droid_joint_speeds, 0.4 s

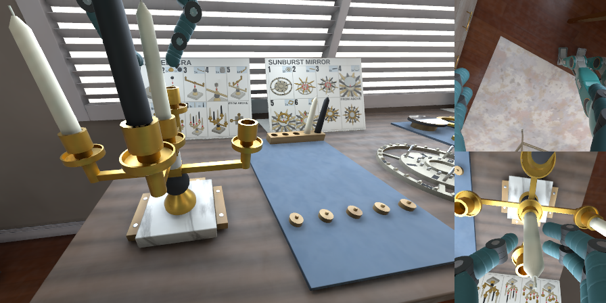R joints 103 57 -68 108 103 -93 0, 427 -107 278, 0 2 -100, 27 96 2, 26, tips 0 -22 145, 12 22 146, -12 21 147. L joints 88 137 -54 120 -55 102 -77, 221 468 396, 0 0 -100, 0 -100 0, 126, tips 0 75 145, 12 -74 147, -12 -74 147. Torso joints 464. Base. Head -34 30. Camera 182 -50 277, 72 -48 -50, -56 -83 0

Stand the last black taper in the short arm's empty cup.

[0.10, 0.01, 0.07, -0.07, 0.11, -0.12, -0.02, 0.79, 0.000, 0.000, 0.000, 0.000, 0.000, 0.000, 0.000, 0.000, 0.000, 0.00, 0.00, 0.00, 0.00, 0.00, 0.00, 0.00, 0.00, 0.000, 0.000, 0.000, 0.000, 0.000, 0.000, 0.000, 0.000, 0.000, 0.000, 0.000, 0.000, 0.000, 0.00, 0.00]
